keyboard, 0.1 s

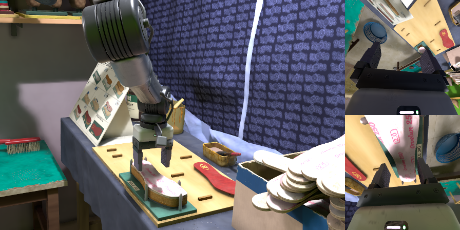R -36 408 960, 0 100 0, -91 0 -41, 66. L -156 105 1303, 0 100 0, 88 0 -48, 94. Camera 493, 1 27 96, 100 -5 0

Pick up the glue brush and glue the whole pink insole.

R> d18 r3 w11 x26
